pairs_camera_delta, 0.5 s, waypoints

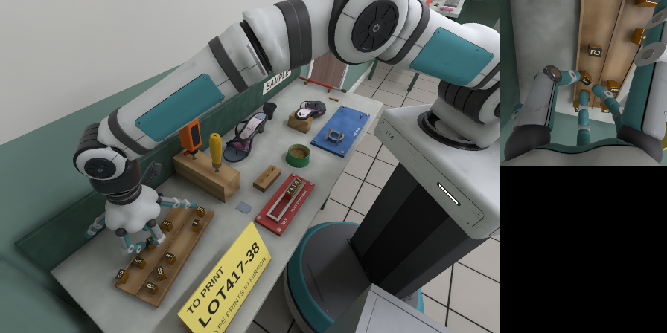R -232 154 569, -3 70 71, 37 67 -65, 29, tips 0 -23 147, 113 -37 129, 13 18 147, -13 18 147, -112 -36 129. Base. Camera 1379, 4 -71 -71

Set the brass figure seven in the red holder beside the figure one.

position x=+1 y=+6 z=+2 rotation rx=+0.0 ry=+0.3 rz=+0.5 grip=-1 thumb thumb_x=+0 thumb_y=+0 thumb_z=+0 index index_x=+1 index_y=+0 index_z=-1 middle middle_x=+0 middle_y=+0 middle_z=+0 ring ring_x=+0 ring_y=+0 ring_z=+0 little little_x=+0 little_y=+0 little_z=+0 | base forward=+0 left=+0 turn_left=+0.0
